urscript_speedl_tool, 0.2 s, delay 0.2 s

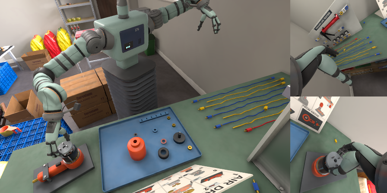R -366 470 300, 1 100 -1, -13 -1 -99, 49, tips 13 9 105, 19 71 105, 5 71 105. L 309 247 813, 0 100 0, -68 0 74, 81, tips 13 10 103, 18 -89 104, 3 -90 105. Base. Camera 609, -6 64 77, 100 10 0

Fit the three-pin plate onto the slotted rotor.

speedl(in_tool([-0.001, 0.000, 0.008, 0.00, 0.00, 0.00]), a=5) # right
rq_move(146) # right
set_thumb([0.000, 0.000, 0.000]) # right
set_index([0.000, 0.000, 0.000]) # right
set_middle([0.000, 0.000, 0.000]) # right
speedl(in_tool([0.000, 0.000, 0.000, 0.00, 0.00, 0.00]), a=5) # left
rq_move(0) # left
set_thumb([0.000, 0.000, 0.000]) # left
set_index([0.000, 0.000, 0.000]) # left
set_middle([0.000, 0.000, 0.000]) # left
set_base([0.000, 0.000, 0.00])
